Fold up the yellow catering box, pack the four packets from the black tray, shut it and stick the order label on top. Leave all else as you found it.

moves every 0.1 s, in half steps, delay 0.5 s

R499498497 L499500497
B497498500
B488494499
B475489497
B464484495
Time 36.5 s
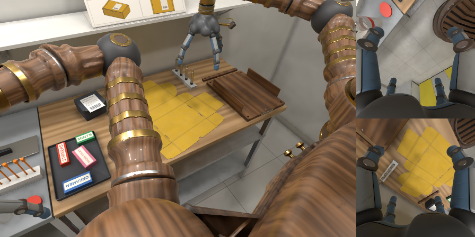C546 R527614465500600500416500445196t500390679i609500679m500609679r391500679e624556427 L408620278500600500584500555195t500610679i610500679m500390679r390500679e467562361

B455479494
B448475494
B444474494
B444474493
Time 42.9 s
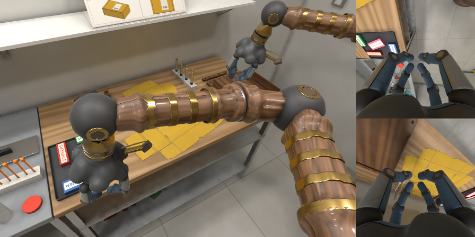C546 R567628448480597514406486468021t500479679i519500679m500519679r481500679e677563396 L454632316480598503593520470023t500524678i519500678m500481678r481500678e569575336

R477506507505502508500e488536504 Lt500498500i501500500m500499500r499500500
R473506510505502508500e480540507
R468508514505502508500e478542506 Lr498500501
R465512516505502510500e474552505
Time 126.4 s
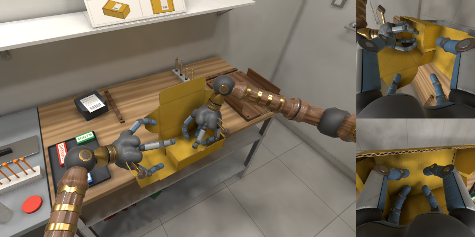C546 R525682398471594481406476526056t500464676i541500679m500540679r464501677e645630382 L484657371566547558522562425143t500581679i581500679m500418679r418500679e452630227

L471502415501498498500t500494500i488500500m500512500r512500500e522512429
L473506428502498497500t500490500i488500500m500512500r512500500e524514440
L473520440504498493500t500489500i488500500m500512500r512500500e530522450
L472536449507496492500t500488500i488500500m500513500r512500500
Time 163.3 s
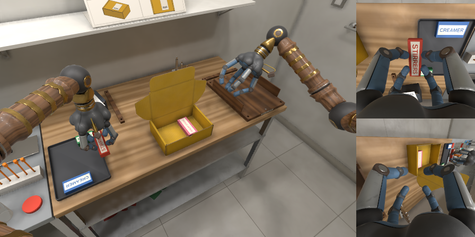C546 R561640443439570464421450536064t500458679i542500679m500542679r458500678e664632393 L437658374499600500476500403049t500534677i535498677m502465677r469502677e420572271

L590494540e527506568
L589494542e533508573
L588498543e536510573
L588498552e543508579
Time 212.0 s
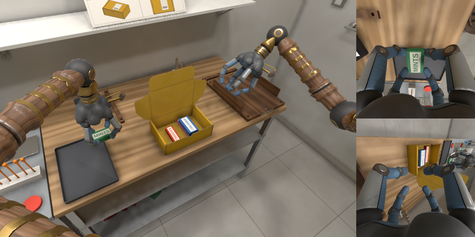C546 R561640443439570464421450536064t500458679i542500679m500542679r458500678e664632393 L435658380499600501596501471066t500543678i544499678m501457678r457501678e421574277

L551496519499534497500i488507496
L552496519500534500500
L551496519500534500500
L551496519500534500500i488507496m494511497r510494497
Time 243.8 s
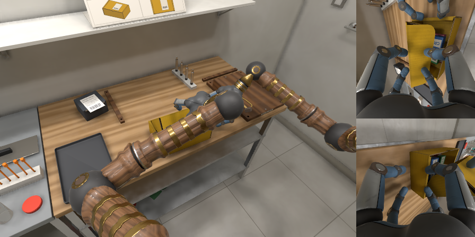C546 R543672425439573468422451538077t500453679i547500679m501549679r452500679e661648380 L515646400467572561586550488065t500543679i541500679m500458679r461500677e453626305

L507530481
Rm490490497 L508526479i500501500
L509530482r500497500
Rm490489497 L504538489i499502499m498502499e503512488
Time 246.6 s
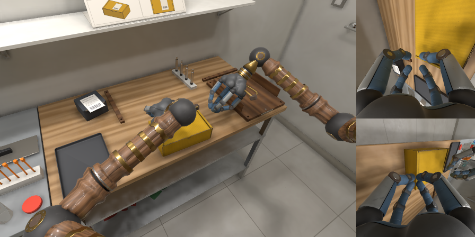C546 R545657427442574466419452534006t500487678i514500678m500513678r485500678e661640387 L476654405469574560587548486040t500529679i530500679m500470679r470500679e437623282

R499492506500492500500t500499501i499500500m500499500r501500500 L412498519495500497500e488476500
R498492508499492502500m499500500 L416500520
R498494508499490502500t500498502i502500502m500503502r498500502 L422504518505502503500
R498496508499490502500 L428510515515502506500
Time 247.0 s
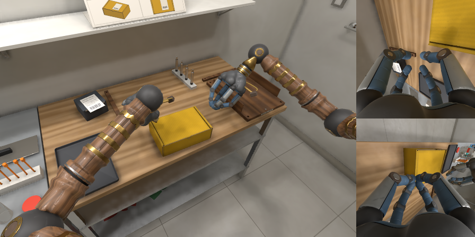C546 R545655429443573463418452532002t500489677i512500676m500510677r488500676e660637390 L456654410472579555588543482040t500530679i529500679m500470679r470500679e432616278

R496496507499490502500 L432518513523500512500e503532464
R495496509501490503500 L437526511530500516500e510546457
R497496510501492503500 L445528509534500518500e519562453
R496498507499492502500 L454530507536500517500e529574452
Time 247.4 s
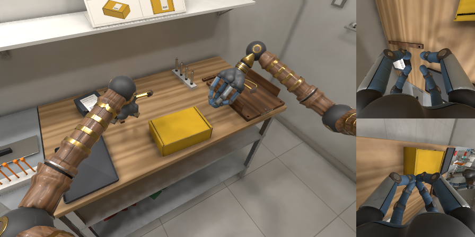C546 R544654431445572458416451526006t500487679i514500678m500513678r486500678e658634393 L436655415473579555588543481040t500530679i529500679m500470679r470500679e430613277

R498498508500492500500 L459530506536500517500
R498498508500492500500 L469524505530500516500
hold
L503502499507500504500
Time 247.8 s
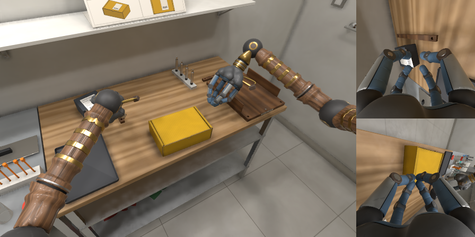C546 R543654433447571454416450520008t500486679i514500679m500513679r486500679e654631396 L423659419466565568584553490040t500530679i529500679m500470679r470500679e432622268

hold
hold
hold
hold
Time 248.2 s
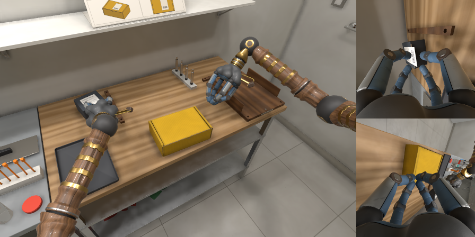C546 R543654435449571451415450516008t500486679i514500679m500513679r486500679e652629398 L416663420461548579579562501040t500530679i529500679m500470679r470500679e438635260

R501500498
hold
hold
hold
L490514508t500494500i494500500m500506500r505500500
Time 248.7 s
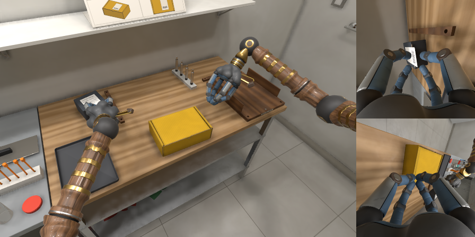C546 R543654435449571451415450516008t500486679i514500679m500513679r486500679e652629398 L416663420461547579578563502040t500530679i529500679m500470679r470500679e438636260

L479530520
L475526527t500494500i494500500m500506500r505500500e499490532
L475510527t500494500i494500500m500506500r505500500
L474502524t500494500i494500500m500506500r505500500
L479500520t500494500i494500500m500506500r505500500
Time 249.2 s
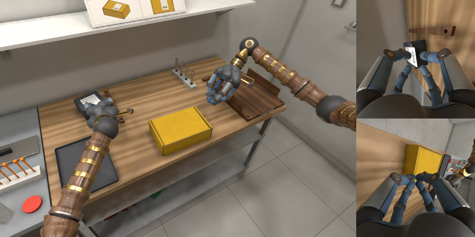C546 R543654435449571451415450516008t500486679i514500679m500513679r486500679e652629398 L415664421461547579578563502039t500529679i529500679m500471679r471500679e439636261

L488498512t500494500i493500499m500507499r505500500
Lt500494500i493500499m500507499r505500500
L499498497t500494499i493500499m500506499r506500499
Lt500494500i499500500m500505500r506500500
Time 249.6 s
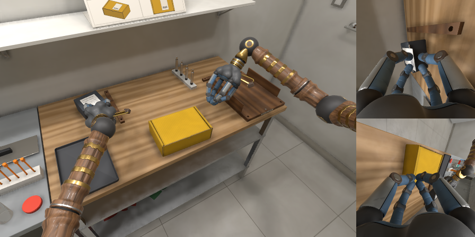C546 R543654435449571451415450516008t500486679i514500679m500513679r486500679e652629398 L410669427461547579578563502025t500521679i522500680m500477680r476500679e438634267

Lt500493499m500500499r505500500
Lt500498499r505500500
Lm500500499r506500499
Lr507500499
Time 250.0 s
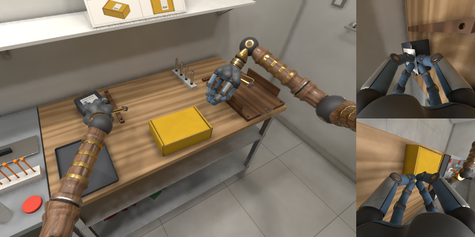C546 R543654435449571451415450516008t500486679i514500679m500513679r486500679e652629398 L408669429461547579578563502010t500515680i515500680m500485679r482500679e438633268

L498496499t500496498i498500499r503499499
L498490499t500492496i492500496m500506497r508499495
L498478499t500488494i486500492m500511493r513499491
L496470500t500487493i484501491m500514492r516500490
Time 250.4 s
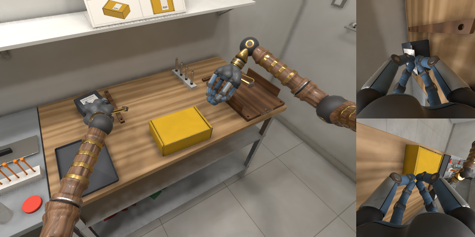C546 R543654435449571451415450517008t500486679i514500679m500513679r486500679e652629398 L408669429461547579578563502008t500513681i515499680m500485678r486501680e438633268

L496462500m500512493r516500490e484472511
L496454502t500492496i491501495m500507496r511501494
L496446502
L499440502
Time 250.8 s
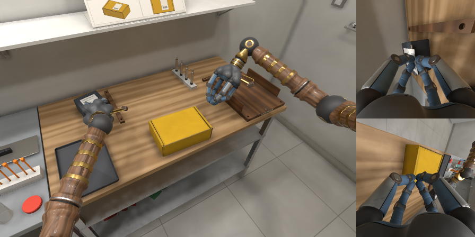C546 R543654435449571451415450517008t500486679i514500679m500513679r486500679e652629398 L408667430461547579578563502004t500511679i513499678m500488677r488500679e438632269

L507426492e479462504
L515424486e478460498
L510450487t500492495i490501494m500508495r512501493
L506482494t500491495i489501494m500510495r513501493
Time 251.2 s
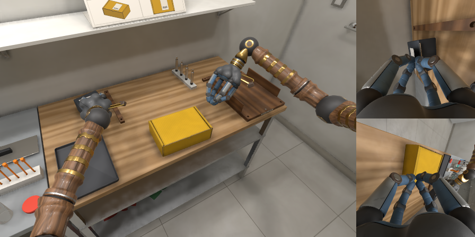C546 R543654435449571451415450516008t500486679i514500679m500513679r486500679e652629398 L406658430461547579578563502002t500510679i512499678m500488677r489499679e435627269

Lt500490494i488501493m500511494r515501491
Li487501493
Lm500511493
hold
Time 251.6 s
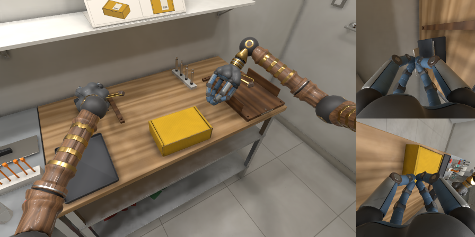C546 R543654435449571451415450516008t500486679i514500679m500513679r486500679e652629398 L408644428461547579578563502002t500510679i512499678m500488677r489499679e431620268

R501498498 L515490495493502496500
R500498500500498500500 L543476491478504489500
R499498502500494500500 L567466486467504485500
R499498502500494500500 L580464483465506484500e482416550
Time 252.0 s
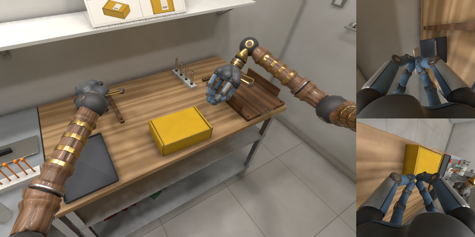C546 R543654435449571451415450516008t500486679i514500679m500513679r486500679e652629398 L408644429461547579578563502002t500510679i511499678m500488677r489499679e431620268

R497498501500494500500 L587466482467506485500
R494498499500494500500 L591470480470506487500
R492498498502494501500 L597478478478508489500e503462541
R495498497502496501500 L595488477489506496500i488500492e505484526
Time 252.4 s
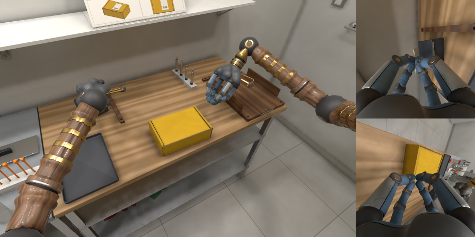C546 R543654435450571450415450515008t500486679i514500679m500513679r486500679e651628399 L416641427466559573582557492002t500510679i511499678m500488677r489499679e428611272

R493498496500496500500 L598496477497506501500e508502519
R491498495500496500500 L599502475503506502500e508516510
R490498494500496500500 L599504475508508502500i488500493e510526506
R490498494500496500500 L599506475511508502500e511530504
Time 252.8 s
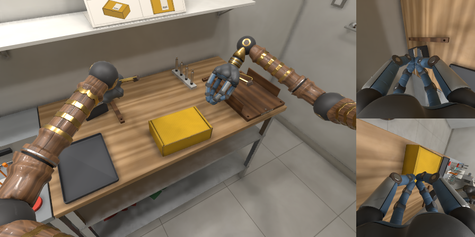C546 R542654435452571448414450511008t500486679i514500679m500513679r486500679e648627400 L434636423474574562586547479002t500510679i511499678m500488677r489499679e426599280

R490498494500496500500 L599508475514508504500e514534504
R488498493500496500500 L599508475516508505500e518540506
R486498492 L599510475514508504500e520542510
R486498492501498498500 L600510476514508504500e523542516
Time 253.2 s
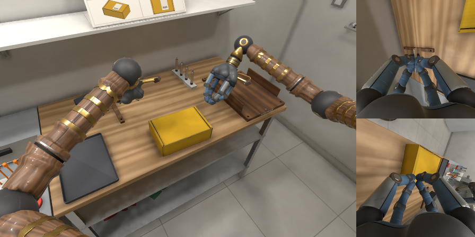C546 R540654435453571447414450509008t500486679i514500679m500513679r486500679e646626401 L455635418476574562584548475002t500509679i511499677m500488677r489499679e427602281

R488498493 L602512477516506505500e527542521
R489500491500498500500 L603518475517506503500e531546518
R487498490 L603522475517508503500e534550518
R486498489 L599526475516508505500e535552516
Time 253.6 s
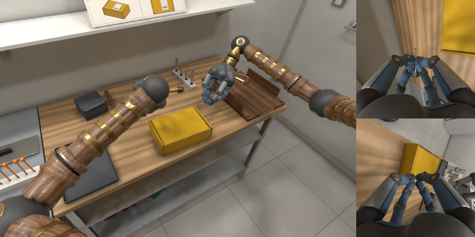C546 R537654434455570445414450506008t500486679i514500679m500513679r486500679e643625402 L476637413478567571581553475002t500509679i511499677m500488677r489499679e431610282

R483498490502498501500 L579532477514506504500m499511494e532546510
R481498489 L548540482509504501500e524536498
R473500484500500500500 L524548487e515532486
R463504476 L510556487e510530480
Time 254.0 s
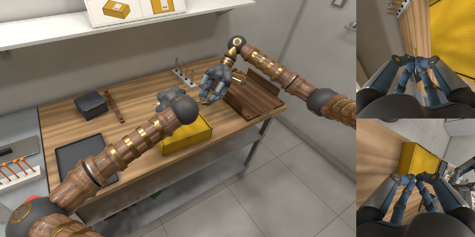C546 R535654433456571444413450505008t500486679i514500679m500513679r486500679e641624402 L499640409480557580579558478002t500509679i511499677m500488677r489499679e437620286

R455506471e474500501 L506554485e508524479
R452506467e471500501 L507544481497500501500e505518484
R456506469 L509532482491500499500e505508496
R462510470 L505524487481500496500e502494513
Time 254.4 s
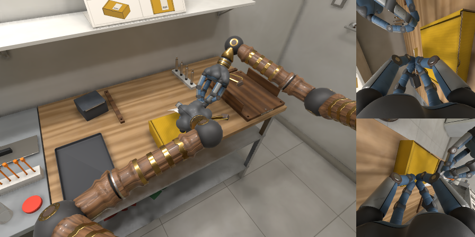C546 R531654431457571444414450504008t500486679i514500679m500513679r486500679e638624403 L514648405482550585576561480002t500509679i511499677m500488677r489499679e442629286

R469508477 L502514497475500495500e498482527
R476508478 L499506502474500494500e498476534
R479508481 L497502505474500494500
R482506480 L497500505473500495500
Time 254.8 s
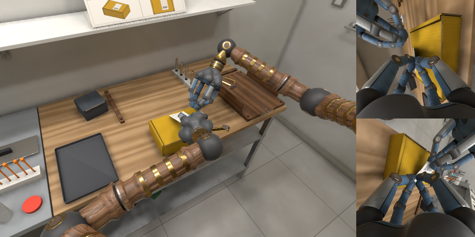C546 R520656424457571444413450504008t500486679i514500679m500513679r486500679e633625402 L516660402483552583577560478002t500509679i511499677m500488677r489499679e444633283

R483508481 L500498504479500497500
R487512483 L501496503486500496500
R489516484 L499498502492500498500
R489520487
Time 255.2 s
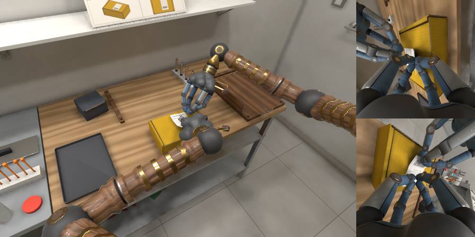C546 R514658420457571444413450504008t500486679i514500679m500513679r486500679e630627402 L516662401485566574579553469002t500509679i511499677m500488677r489499679e444629289

R493522491
R498522496
R501516498 Li488500493m500512493
hold
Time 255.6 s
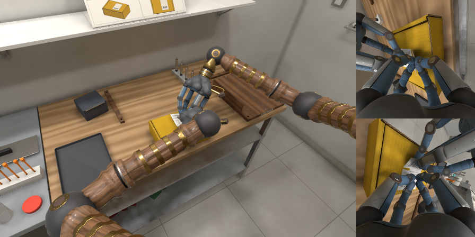C546 R511660417457571444414450504008t500486679i514500679m500513679r486500679e628629400 L515663402487576564580546462002t500509679i511499677m500488677r489499679e445626293

Rt500496502
Rt500495502r497497502
R498510496t500494502r497496502
Rt500493503r496496503 L501498498t500495497i494500497m500506497r508500496
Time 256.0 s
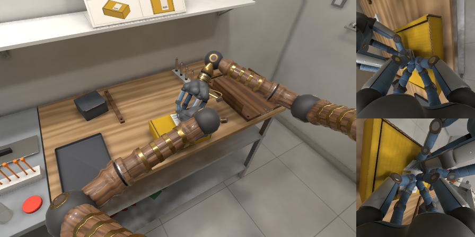C546 R510664415456570444414450504005t500489678i514500679m500514679r488502678e628630399 L515663402487576563580546462001t500509678i511498677m500488677r489499679e445626293

Rr495496503 Lt500501500i499500500m500501500r501500500
Rt500493504r495495503 Li501500500m500499500r499500500
Rt500492504r494495503 Lt500502500i502500500m500498500r498500500
Rr493495503 Lt500502499i502500499m500498499r498499499
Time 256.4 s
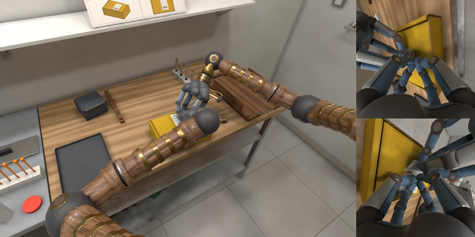C546 R510664415456570444414450504005t500490677i514500679m501514679r489502677e627630399 L515663402487576563580545462001t500509678i511498677m500488677r489499679e445626293

Rt500491505 Lt500503500i503500500m500497500r497500500
Rr492495504 Lt500510501i506501501m500494501r492500500
Rt500490505r492494504 Lt500512501i505501501r491500500
Rt500490505 Lt500513502m500497501r490499501
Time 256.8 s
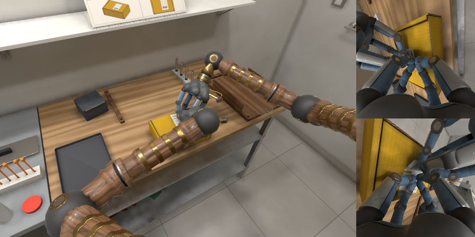C546 R510664415456570444414450504006t500489677i514500679m501514679r489501678e627630399 L515663402487576563580545462004t500510678i513498678m500486677r488499679e445626293

Rt500489505r491494504 Lt500512503i502501500r489498502
Rt500489506 Lt500511504r489496504
Rr490494505 L507494492t500504502i497501499m500502499r497496501
Rt500488506 L510496487504500500500t500498500i492501497m500507497r504496499
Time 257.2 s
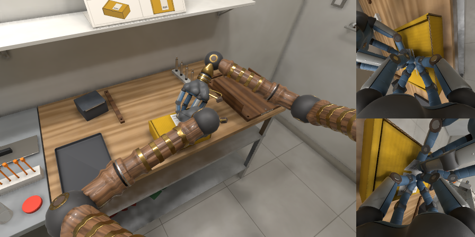C546 R510664415456570444414450504006t500489677i514500679m501514679r489501678e627630399 L515663403487576563580546462013t500514676i518499678m500481678r486502677e445626293

Rr490494505 L515496479508500502500t500494498i487500494m500511494r510497495e497506489
L518494469511502502500t500494497i489500494m500511494r513499494e496506484
Rt500488506r489495505 L520492463511502502500t500503502i507500503m500494503r500502500
L516488458512500503500
